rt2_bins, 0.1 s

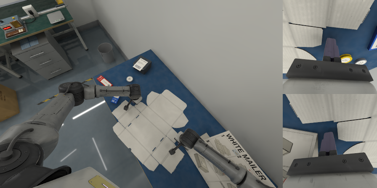R 362 -179 38, -2 -8 -100, 24 97 -9, 0. L 465 225 38, 2 8 -100, 24 97 9, 0. Base. Camera 213 29 819, 37 21 -90, 48 -88 0

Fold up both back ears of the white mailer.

0 128 128 124 128 128 128 254 127 128 124 128 128 128 255 128 128 128
